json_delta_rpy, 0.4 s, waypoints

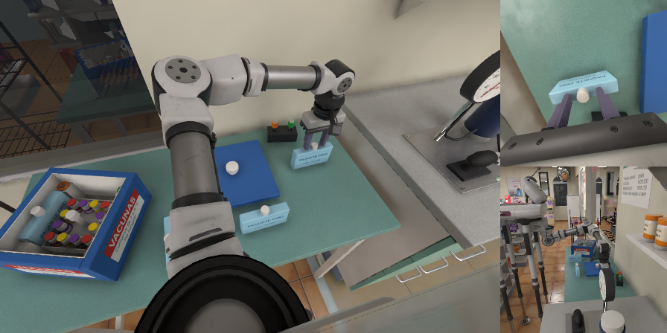R 655 -350 96, -1 0 -100, -1 100 0, 46. Base. Head -16 52. Camera 242 -20 598, 59 -17 -79, -27 -96 0

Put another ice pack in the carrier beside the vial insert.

{"arm": {"position": {"x": -0.1, "y": 0.1, "z": -0.7}, "rotation": {"roll": 0.0, "pitch": 0.0, "yaw": -0.1}, "grip": 0.08}, "base": {"forward": -0.2, "left": 0.0, "turn_left": 0.0}}
